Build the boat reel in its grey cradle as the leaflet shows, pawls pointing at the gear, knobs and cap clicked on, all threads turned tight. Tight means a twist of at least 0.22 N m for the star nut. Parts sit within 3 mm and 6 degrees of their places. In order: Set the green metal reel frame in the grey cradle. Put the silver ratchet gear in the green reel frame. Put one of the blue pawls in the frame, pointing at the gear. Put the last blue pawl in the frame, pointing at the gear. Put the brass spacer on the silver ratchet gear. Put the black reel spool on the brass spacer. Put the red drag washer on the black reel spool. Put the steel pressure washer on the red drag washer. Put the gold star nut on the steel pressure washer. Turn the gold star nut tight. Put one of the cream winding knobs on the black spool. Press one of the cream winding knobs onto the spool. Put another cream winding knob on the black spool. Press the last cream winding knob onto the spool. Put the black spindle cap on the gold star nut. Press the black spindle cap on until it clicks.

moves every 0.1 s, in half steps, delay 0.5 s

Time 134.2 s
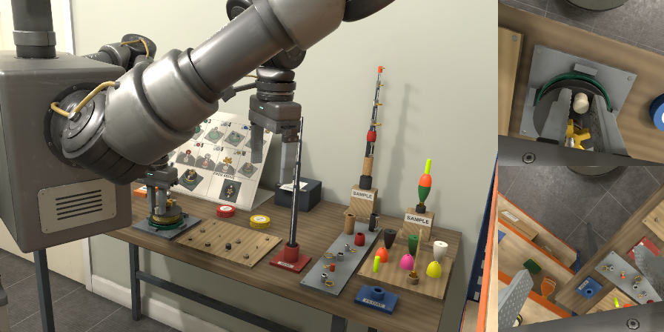C518 R513566438500600499460500592110e530485379 L444629532501600500410500544022e421528579

L500500500500500500478
hold
hold
hold
hold
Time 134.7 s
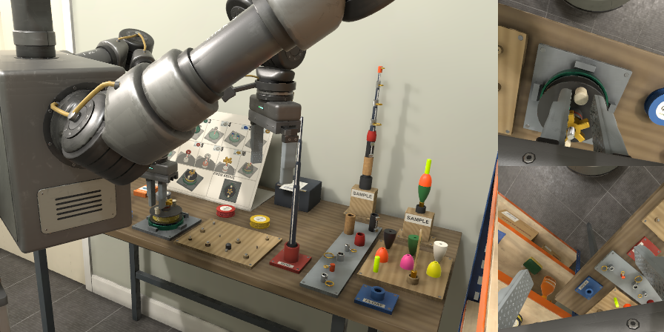C518 R513566438500600499460500592110e530485379 L444626532500600500410500544022e420526579

hold
L500502500
L500510500
L500520500
L500524500
L498530501e508520498
L498532501
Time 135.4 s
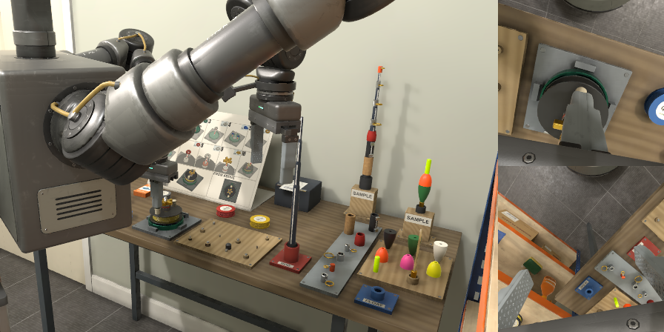C518 R513566438500600499460500592110e530485379 L444626532500600500410500544000e420526579

hold
hold
hold
L499504503
L504480500
